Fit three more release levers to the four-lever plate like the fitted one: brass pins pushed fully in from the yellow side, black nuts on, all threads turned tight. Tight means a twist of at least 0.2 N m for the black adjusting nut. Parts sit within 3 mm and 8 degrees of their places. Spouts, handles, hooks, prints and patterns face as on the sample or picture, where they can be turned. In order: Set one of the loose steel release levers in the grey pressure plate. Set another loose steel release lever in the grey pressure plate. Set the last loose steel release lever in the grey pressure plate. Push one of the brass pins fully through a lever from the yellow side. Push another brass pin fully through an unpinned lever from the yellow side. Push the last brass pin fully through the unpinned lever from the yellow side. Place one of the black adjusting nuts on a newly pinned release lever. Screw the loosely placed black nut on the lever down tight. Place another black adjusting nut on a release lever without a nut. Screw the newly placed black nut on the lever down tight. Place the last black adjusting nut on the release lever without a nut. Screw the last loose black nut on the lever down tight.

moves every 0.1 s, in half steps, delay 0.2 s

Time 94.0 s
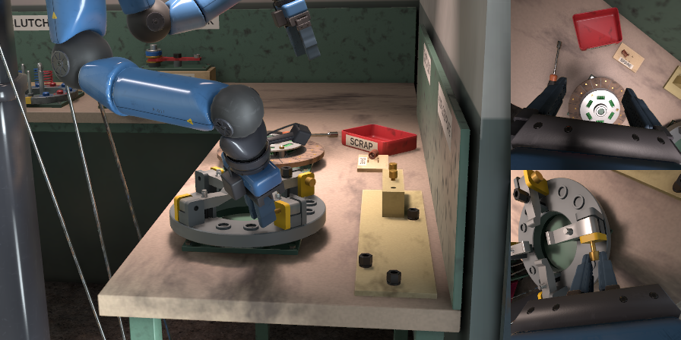C516 R506606560515586549554534424014e434543579 L536566726533594502522495403094e448540696

R518500513
R518500513
R518500513
R518500513
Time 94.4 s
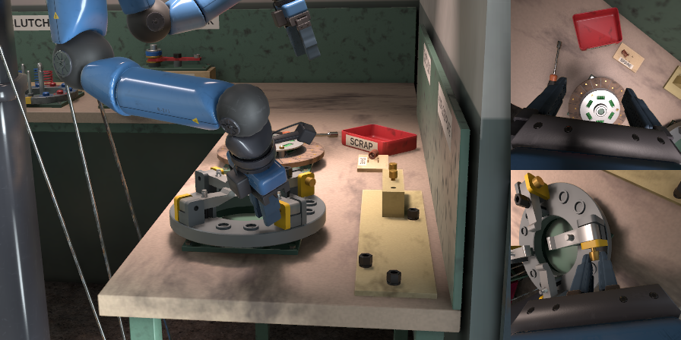C516 R508606561515586549554535424014e435543579 L536566726533594502522495402094e448540696

R517500511
R517500511
hold
hold
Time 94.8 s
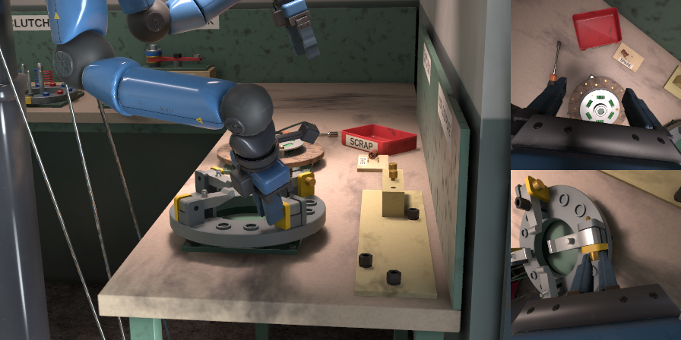C516 R509606562515586549554535424014e436543578 L536565726533594502521495402094e448540696

R508500507
R503502501501500497516
R501502502501500497500
R501502502
